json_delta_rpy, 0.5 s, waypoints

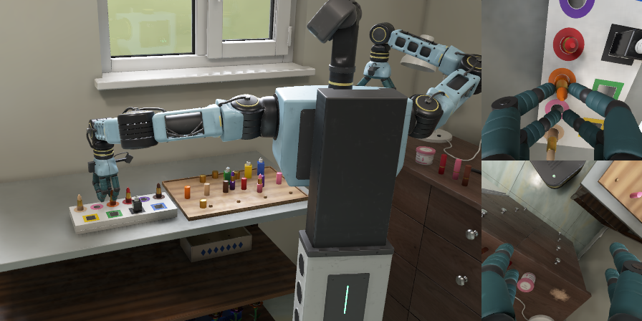R 422 -239 1121, 0 0 -100, 57 82 0, 112, tips 19 -66 131, 19 66 131, -19 66 131, -19 -66 131. L 306 637 844, 0 0 -100, -89 -46 0, 14, tips 19 15 130, 19 -15 130, -19 -8 128, -19 9 128. Base. Camera -1201 407 1552, 92 -12 -36, -11 -99 3

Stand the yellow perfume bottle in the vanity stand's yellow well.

{"right": {"position": {"x": -0.4, "y": 0.0, "z": 0.3}, "ring": {"ring_x": 0.0, "ring_y": 0.1, "ring_z": 0.0}}, "left": {"position": {"x": 23.4, "y": -41.1, "z": 54.6}, "rotation": {"roll": 0.7, "pitch": 0.1, "yaw": -1.5}, "grip": 0.34, "thumb": {"thumb_x": 0.0, "thumb_y": 11.6, "thumb_z": 1.1}, "index": {"index_x": 0.0, "index_y": -11.6, "index_z": 1.1}, "middle": {"middle_x": 0.0, "middle_y": -18.7, "middle_z": 2.8}, "ring": {"ring_x": 0.0, "ring_y": 18.1, "ring_z": 2.8}}, "base": {"forward": -0.1, "left": 0.1, "turn_left": 0.0}}
